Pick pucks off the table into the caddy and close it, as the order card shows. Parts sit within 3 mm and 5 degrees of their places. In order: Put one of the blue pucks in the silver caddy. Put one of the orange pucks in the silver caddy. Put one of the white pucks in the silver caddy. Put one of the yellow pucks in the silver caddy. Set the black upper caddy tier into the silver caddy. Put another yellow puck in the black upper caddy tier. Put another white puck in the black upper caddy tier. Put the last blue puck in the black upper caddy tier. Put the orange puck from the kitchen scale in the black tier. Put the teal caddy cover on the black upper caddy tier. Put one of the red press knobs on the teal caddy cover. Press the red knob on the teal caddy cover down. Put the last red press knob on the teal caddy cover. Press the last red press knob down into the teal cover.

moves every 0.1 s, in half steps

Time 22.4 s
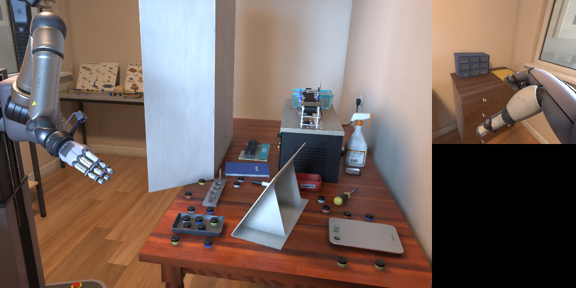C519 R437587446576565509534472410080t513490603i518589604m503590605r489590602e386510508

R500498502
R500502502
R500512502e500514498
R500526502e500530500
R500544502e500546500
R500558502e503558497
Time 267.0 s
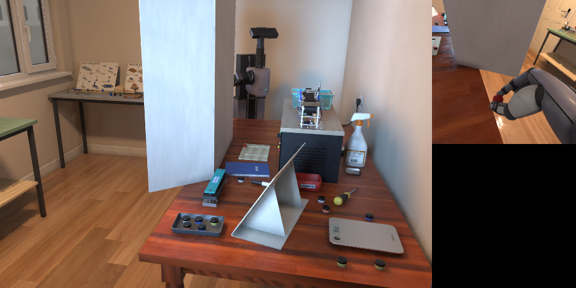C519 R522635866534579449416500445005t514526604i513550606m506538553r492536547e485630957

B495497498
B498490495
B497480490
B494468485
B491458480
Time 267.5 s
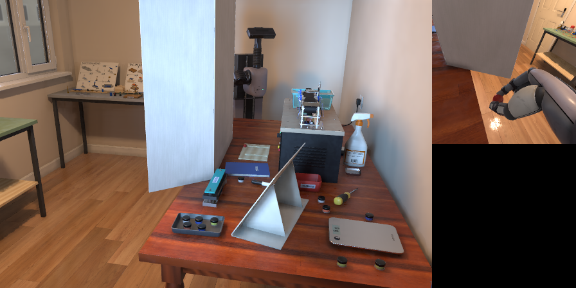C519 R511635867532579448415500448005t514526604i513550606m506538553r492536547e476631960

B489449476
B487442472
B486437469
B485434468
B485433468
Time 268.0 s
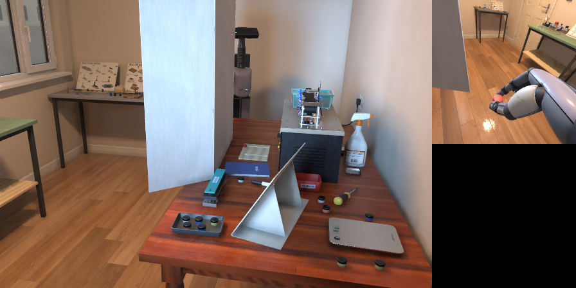C519 R466635871527579445410500456005t514526604i513550606m506538553r492536547e442631966

B485434468
B486436469
B487440471
B489447474
B490455478
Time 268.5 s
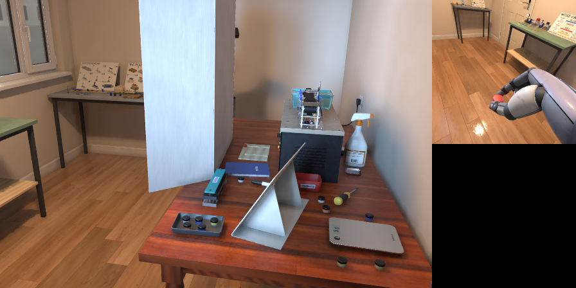C519 R420635880521579442406501467005t514526604i513550606m506538553r492536547e407631977

R506496499500500502500 B492464482
B495474487
B498486493
B500494498
B503496501
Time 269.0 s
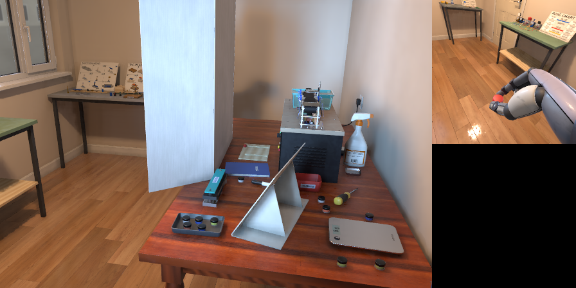C519 R404635884518579441405500470005t514526604i513550606m506538553r492536547e394630982

B508491503
B513485505
B517479507
B522474508
R502500499 B526469509
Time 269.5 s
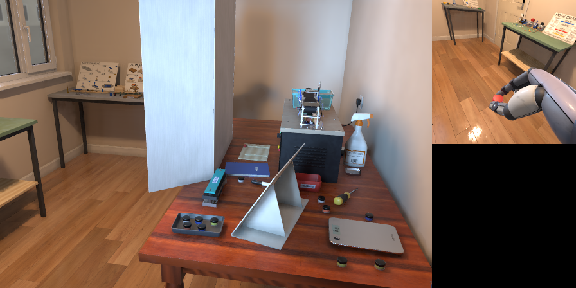C519 R399635875519579441405500468005t514526604i513550606m506538553r492536547e386631972

Rt501517494i503481492 B530465510
B533460512
B536456513
B539453514
Rt505516495 B542451515
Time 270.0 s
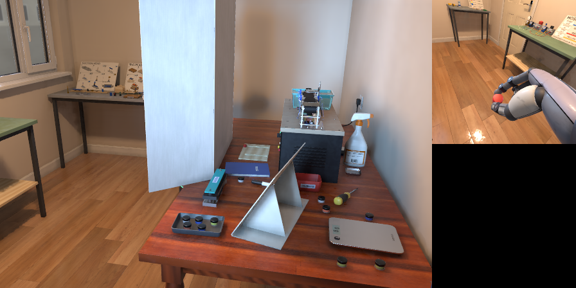C519 R384635850522579442407500464004t510527604i519549606m506538553r492536547e368631948

B544448516
Rt508516495 B546445517
B548444517
B549443517
B549443517
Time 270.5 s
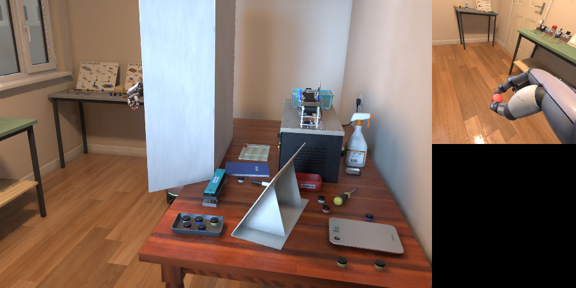C519 R368635816525579444409500459005t513526604i519549606m506538553r492536547e345631912

Rt506517494i498481491 B548442517
B548443517
Ri500482492 B547444517
Ri503484494 B546446517
Rt499518494 B544448516
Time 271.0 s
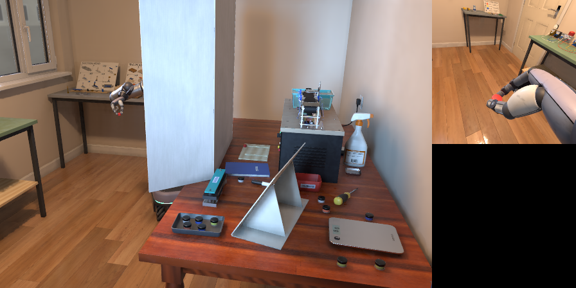C519 R352635780529579446412500453005t520525604i513549605m506538553r492536547e324631875

B542450515
Rt497517495i503483493 B539453514
B536457513
B533461511
B529466510
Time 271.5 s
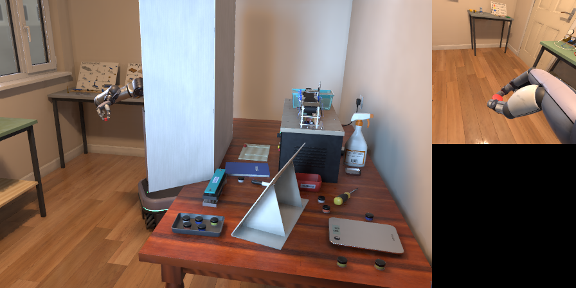C519 R341635751531579447414500449005t518526605i513549606m506538553r492536547e309630844

Rt497517494 B525470509
B521475508
B517480506
B512485504
B508491503
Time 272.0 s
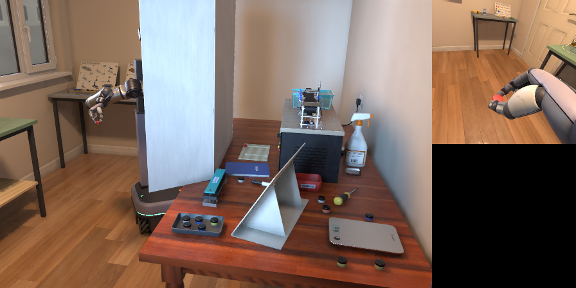C519 R337635735533579448415500447005t516526605i513549606m506538553r492536547e301630828

B503496502
B502497502
B504494503
Rt498517494i503482492 B509490505
B512485508
